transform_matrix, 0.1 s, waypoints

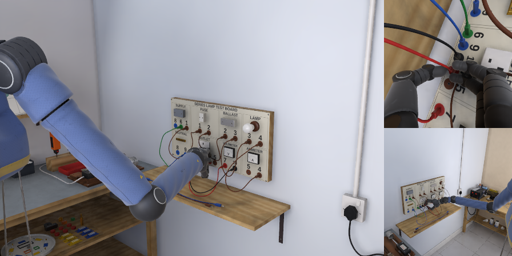R 989 -522 927, 90 5 -44, 43 13 89, 7, tips 0 -14 159, 15 17 160, -15 14 160. Base. Camera -831 -1059 1577, 92 31 -24, 32 -95 -1
matrix: -0.106 0.432 0.896 0.989 0.990 0.133 0.053 -0.522 -0.096 0.892 -0.442 0.927; gripper: 0.007; thumb: 0.000 -0.014 0.159; index: 0.015 0.017 0.160; middle: -0.015 0.014 0.160
base: 0.000 0.000 0.000

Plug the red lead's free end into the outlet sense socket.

matrix: -0.100 0.436 0.894 0.989 0.990 0.130 0.047 -0.520 -0.096 0.891 -0.445 0.925; gripper: 0.004; thumb: 0.000 -0.013 0.159; index: 0.015 0.018 0.161; middle: -0.015 0.010 0.160
